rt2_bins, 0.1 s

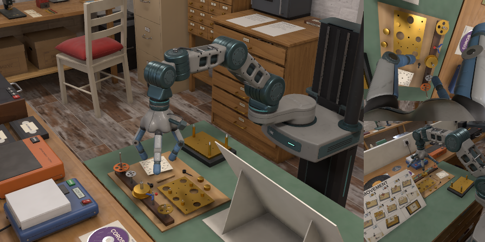R 726 61 979, 9 5 -99, 85 -53 5, 63, tips 0 -41 158, 124 0 138, 0 41 157, -124 0 138. Base. Camera 1292 1094 1725, -47 -75 -47, -84 54 -1

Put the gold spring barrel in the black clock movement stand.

0 137 124 121 134 124 109 154 128 128 128 128 128 128 128 128 128 128 128 128 128 128 128
